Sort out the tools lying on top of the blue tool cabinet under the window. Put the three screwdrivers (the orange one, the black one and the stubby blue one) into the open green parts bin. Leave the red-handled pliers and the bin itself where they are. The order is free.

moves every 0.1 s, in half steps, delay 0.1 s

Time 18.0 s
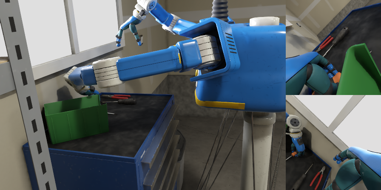C517 R480531576500600500405500532096t515488623i521606624m504606625e543513636 L433606545500600500467500406019t515471624i521438625m504437625e471540459

hold
hold
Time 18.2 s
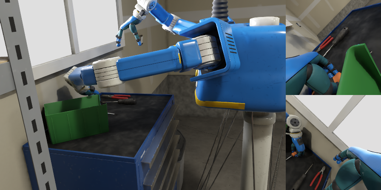C517 R480531576500600500405500532096t515488623i521606624m504606625e543513636 L433606545500600500467500406019t515471624i523438625m504437625e471540459

Lt504467486i497521491
Lt503469488i497519493m500512495
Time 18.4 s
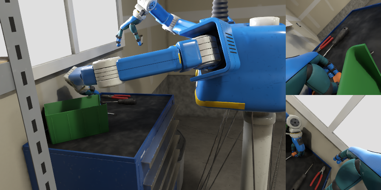C517 R480531576500600500405500532096t515488623i521606624m504606625e543513636 L434606545500600500467500406019t515471624i523438625m505437626e471540459

L504492499t503472489i498517493m500511495
L504466499t503473490i499517494
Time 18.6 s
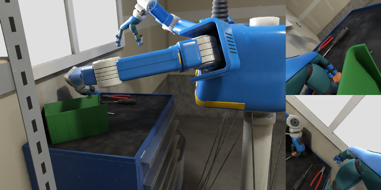C517 R480531576500600500405500532096t515488623i521606624m504606625e543513636 L434606545500600500467500406019t515471624i521438625m505437626e471540459

L502436498t503474491i499516494m500510496
L501406494
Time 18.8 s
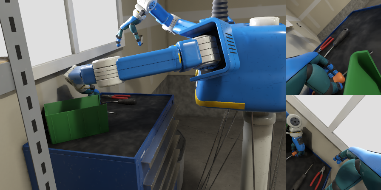C517 R480531576500600500405500532096t515488623i521606624m504606625e543513636 L434602545500600500467500406019t515471624i522438625m505437626e471539458

L499394486498498500500t503475491e499444486
L498388472496494501500e501438477
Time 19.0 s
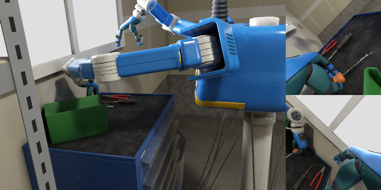C517 R480531576500600500405500532096t515488623i521606624m504606625e543513636 L433593544500600500467500406019t515472624i522438625m505437626e470536457

L494392458494492501500e505434470
L490406439490488502500t503473490i499517494
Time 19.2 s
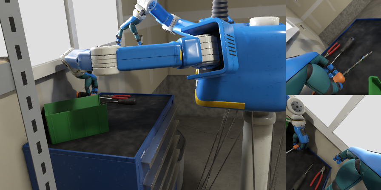C517 R480531576500600500405500532096t515488623i521606624m504606625e543513636 L433583541499600499469498405019t516472624i522438625m505437626e470529455

L486422423488486503500t503472489i499517493
L482442406486482503500
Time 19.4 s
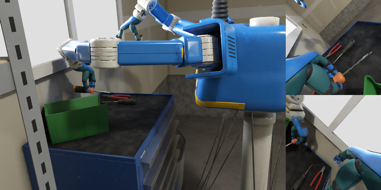C517 R480531576500600500405500532096t515488623i521606624m504606625e543513636 L431574535498600495473495404019t516471624i522438625m505437626e471523451

L481460398484482504500
L479476392482480502500
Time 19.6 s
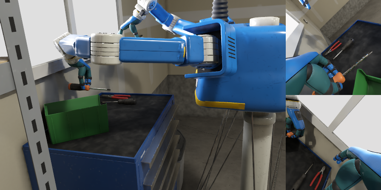C517 R480531576500600500405500532096t515488623i521606624m504606625e543513636 L430569525497600490479490403019t516471624i522438625m505437626e473519445

L479488392482480502500e520478452
L480498396484480502500t503471489i498518493m500511495e519482457
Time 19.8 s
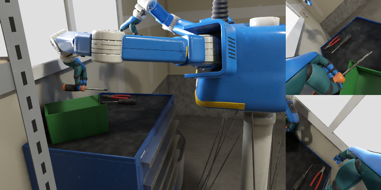C517 R480531576500600500405500532096t515488623i521606624m504606625e543513636 L427567515497599484486484402019t516471624i522438625m505437626e475516439

L481500400484480502500e520484461
L485500417485484499500e516492472
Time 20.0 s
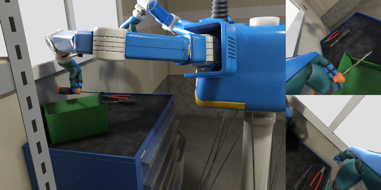C517 R480531576500600500405500532096t515488623i521606624m504606625e543513636 L425567504498598479492479403019t516471624i522438625m505437626e478514434

L488498437490486500500e510494481
L494498464494492499500
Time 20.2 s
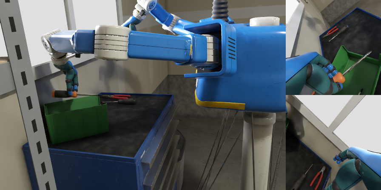C517 R480531576500600500405500532096t515488623i521606624m504606625e543513636 L423568496499597475498475403019t516471624i521438625m505437625e480513430

hold
hold
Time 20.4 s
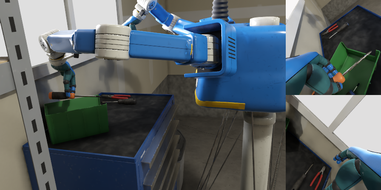C517 R480531576500600500405500532096t515488623i521606624m504606625e543513636 L423568493500596473500473404019t516471624i521438625m505437625e481513428

hold
hold
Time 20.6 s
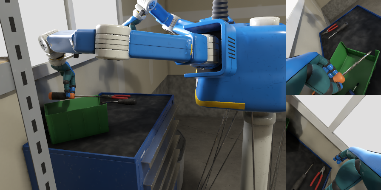C517 R480531576500600500405500532096t515488623i521606624m504606625e543513636 L423568493500596473500473404019t516471624i521438625m505437625e481513428

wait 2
L505496503
hold
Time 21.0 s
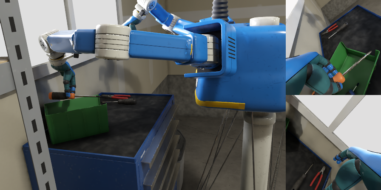C517 R480531576500600500405500532096t515488623i521606624m504606625e543513636 L423568493500596473500473404019t516471624i521438625m505437625e481513428

hold
L502496502
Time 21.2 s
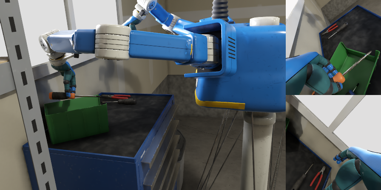C517 R480531576500600500405500532096t515488623i521606624m504606625e543513636 L423568493500596473500473404019t516471624i521438625m505437625e481513428

hold
L502502502
L502528502
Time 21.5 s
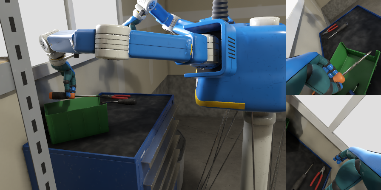C517 R480531576500600500405500532096t515488623i521606624m504606625e543513636 L423568493500596473500473404019t516471624i521438625m505437625e480513429

L502560502498502500500
L502592502
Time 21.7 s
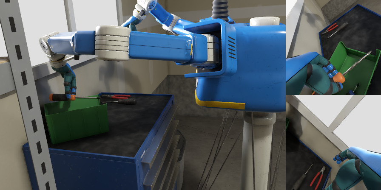C517 R480531576500600500405500532096t515488623i521606624m504606625e543513636 L423571493500596473500473404019t516471624i521438625m505437625e480514429

L500608500e491542506
L502614500e490546509
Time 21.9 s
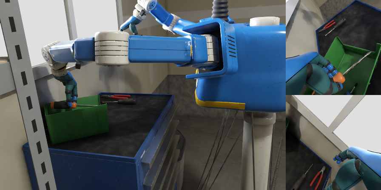C517 R480531576500600500405500532096t515488623i521606624m504606625e543513636 L423581494500596472499472404019t516471624i521438625m505437625e479517429

L502606500500500502500e490544510
L502584502
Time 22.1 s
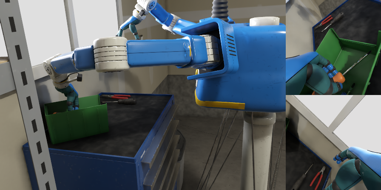C517 R480531576500600500405500532096t515488623i521606624m504606625e543513636 L422593493500596472499472404019t516471624i521438625m505437625e479522430

L502560502
L502530500
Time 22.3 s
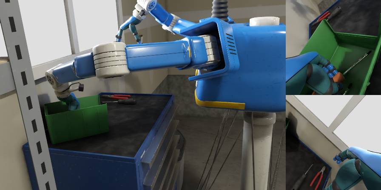C517 R480531576500600500405500532096t515488623i521606624m504606625e543513636 L422601494500596472499472404019t516471624i521438625m505437625e478526430

L504510499
hold
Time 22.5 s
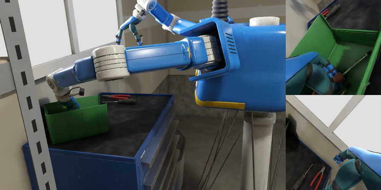C517 R480531576500600500405500532096t515488623i521606624m504606625e543513636 L422604493500596472499472404019t516471624i521438625m505437625e478528431

hold
hold
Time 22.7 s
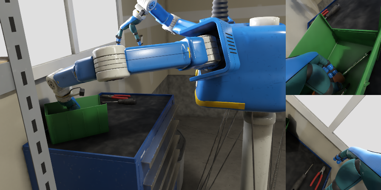C517 R480531576500600500405500532096t515488623i521606624m504606625e543513636 L422604493500596472499472404019t516471624i521438625m505437625e478528431

Lt502478493i499514496m500508497
Lt500492498i500505499m500503499
Lt500501500i500499500m500499500
